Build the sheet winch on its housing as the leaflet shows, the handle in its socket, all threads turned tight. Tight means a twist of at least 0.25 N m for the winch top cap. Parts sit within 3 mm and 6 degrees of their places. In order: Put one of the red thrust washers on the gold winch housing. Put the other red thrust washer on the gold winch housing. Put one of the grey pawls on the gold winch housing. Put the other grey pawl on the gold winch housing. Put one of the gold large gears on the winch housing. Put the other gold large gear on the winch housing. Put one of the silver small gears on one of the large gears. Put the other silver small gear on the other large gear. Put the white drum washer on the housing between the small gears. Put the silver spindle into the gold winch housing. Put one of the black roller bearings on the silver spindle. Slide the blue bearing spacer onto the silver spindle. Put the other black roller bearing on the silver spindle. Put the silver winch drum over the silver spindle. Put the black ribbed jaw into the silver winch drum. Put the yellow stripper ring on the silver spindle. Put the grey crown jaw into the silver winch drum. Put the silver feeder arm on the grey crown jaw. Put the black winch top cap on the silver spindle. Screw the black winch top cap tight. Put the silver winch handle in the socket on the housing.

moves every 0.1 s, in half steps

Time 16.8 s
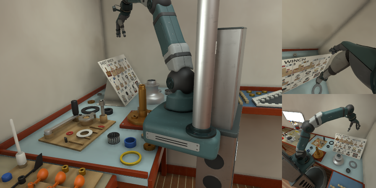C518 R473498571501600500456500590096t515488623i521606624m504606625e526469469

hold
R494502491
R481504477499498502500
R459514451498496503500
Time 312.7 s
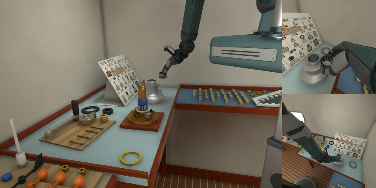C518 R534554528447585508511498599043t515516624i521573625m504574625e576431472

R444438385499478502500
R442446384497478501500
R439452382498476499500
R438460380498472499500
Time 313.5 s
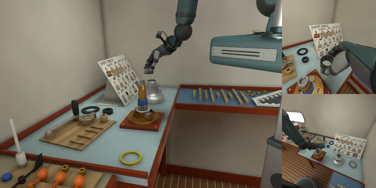C518 R512538479448585488475499597043t515516624i521573625m504574625e567411445

R447504385498470499500
R458510413498478499500
R474514444497486501500
R486510473
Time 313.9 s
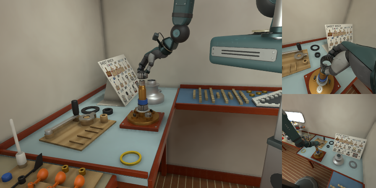C518 R505541463451585480462500592043t515516624i521573625m504574625e562412438

R493504489
hold
hold
hold
hold
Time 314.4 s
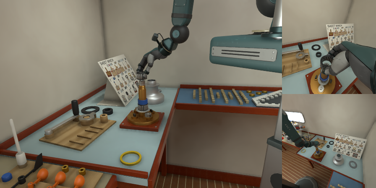C518 R504541463451585480462500592043t515516624i521573625m504574625e561412438

R500514500
R500528500
R500542500
R500546500
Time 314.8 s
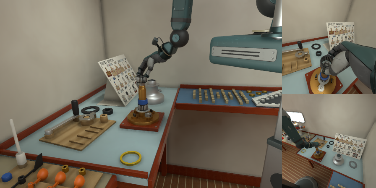C518 R504546463451585479462500592043t515516624i521573625m504574625e557416440

R500540500
R502530501
R502520501
R502512501
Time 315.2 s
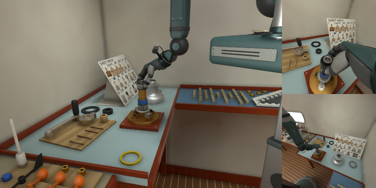C518 R504553463451585479462500592043t515516624i521573625m504574625e552423443

R500504500
hold
hold
R502516501
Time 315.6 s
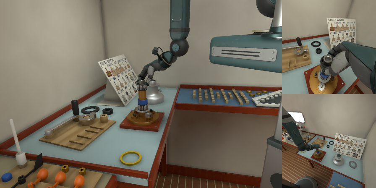C518 R504554463451585479462500592043t515516624i521573625m504574625e552423443

R502532501
R500544500
R500544500
R502536501
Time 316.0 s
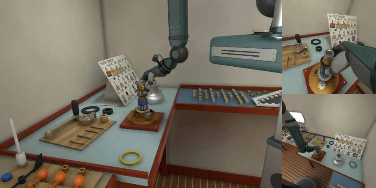C518 R504562462451585479461500592043t515516624i521573625m504574625e547431446

R502524501
R500512500
hold
hold
R502500501t501513498i500492499m500495499
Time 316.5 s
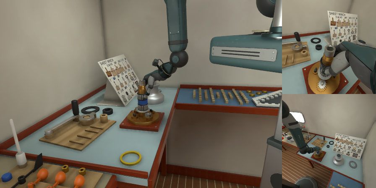C518 R504565463451585479462500592043t515516624i521573625m504574625e546434447

Rt500504500i500497500m500498500
Rt500499500i500501500m500501500
Rt500497500i500503500m500503500
Rt500496500i500505500m500505500
Rt500492500i500510500m500510500
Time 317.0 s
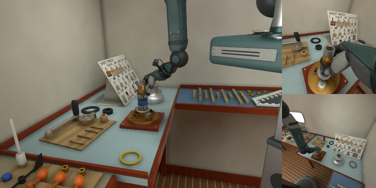C518 R504565463451585480462500592051t515512624i521578625m504578625e546434447

Rt500495500m500508500
Rt500498500
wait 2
R500498500
R500484500
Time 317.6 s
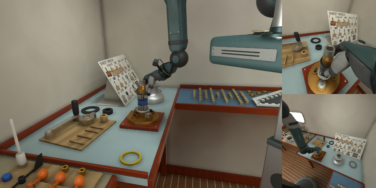C518 R504565463451585479462500592062t515508625i521585625m504585625e546434447

R502466501501498498500
R504448500
R504434500501498498500t500494500i500506500m500506500
R507416500502498497500t500493500i500508500m500508500
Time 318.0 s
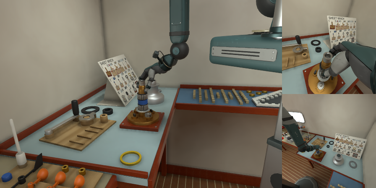C518 R505555463452585480461500592064t515507625i521586625m504586625e551424444

R511404505501498494500i500506500
R521414520503496488500
R525440544507494481500
R519474580511494474500
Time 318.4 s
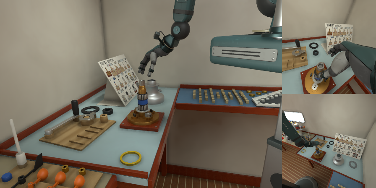C518 R509539467460590482459500591076t515502625i521592625m504592625e566409438

R510500614512492472500
R503514631511494474500
R503520636512494477500
R505524637512494481500
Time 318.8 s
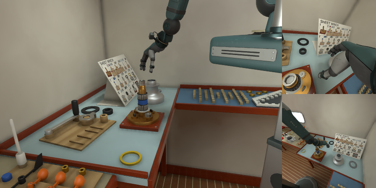C518 R511540489476596486455501589076t515502625i521592625m504593625e568412446

R509530637513494482500
R514536633512492484500
R518542631512492484500
R523550622511492486500
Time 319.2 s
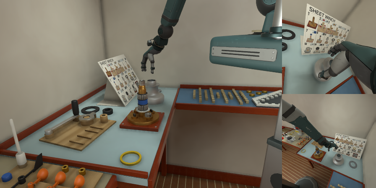C518 R513548520491599494449501586076t515502625i521592625m504593625e567423460

R526554610511492486500
R523548580509492489500
R517536548507494493500
R510518522
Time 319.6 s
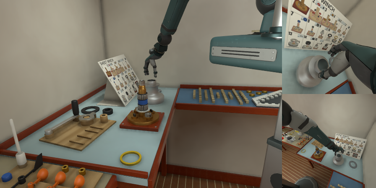C518 R518557537500600499445501583076t515502625i521592625m504593625e567435470

R505506508
hold
hold
R498516499
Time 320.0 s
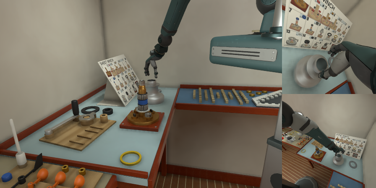C518 R518558538500600500445500583076t515502625i521592625m504593625e567436470

R499530497
R499538497
R498536499
R498534499
